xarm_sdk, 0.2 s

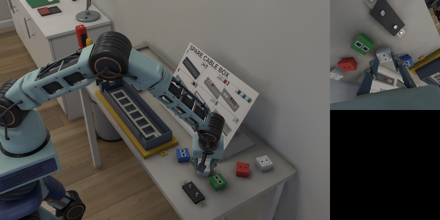R 551 -242 44, 19 28 -94, -84 54 0, 44. Base. Camera 18 -889 974, 39 67 -64, 87 -50 0
arm.set_servo_cartesian([550.5, -242.3, 44.2, -179.8, 19.8, -122.7])
arm.set_gripper_position(269)
base.move(0.0, 0.0, 0.0)

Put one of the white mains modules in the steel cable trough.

arm.set_servo_cartesian([550.5, -242.3, 47.7, -179.8, 19.8, -122.7])
arm.set_gripper_position(209)
